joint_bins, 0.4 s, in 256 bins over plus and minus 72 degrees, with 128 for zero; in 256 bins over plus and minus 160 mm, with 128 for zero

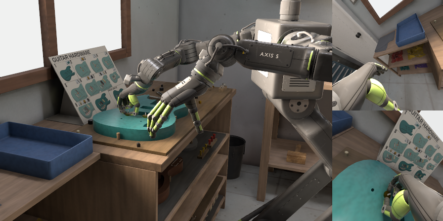R joints 75 18 -87 82 40 -95 104, 574 -101 52, 0 1 -100, 76 -65 -1, 7, tips 16 30 107, 19 61 108, 6 43 65, -10 40 58, -21 41 53. L joints 68 93 -63 120 72 -64 38, 418 421 184, 0 0 -100, -99 -12 0, 96, tips 15 12 123, 21 -106 124, 4 -106 125, -13 -107 122, -28 -104 102. Torso joints 372. Base. Camera 468 1281 496, -3 -96 -29, -100 3 1

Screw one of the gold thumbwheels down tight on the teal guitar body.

128 101 138 78 138 101 173 0 128 128 128 128 128 128 128 129 127 128 128 128 128 129 127 128 128 128 128 128 127 128 255 128 128 128 128 128 128 128 128 128 128 128 128 128 128 128 127 128 128 128
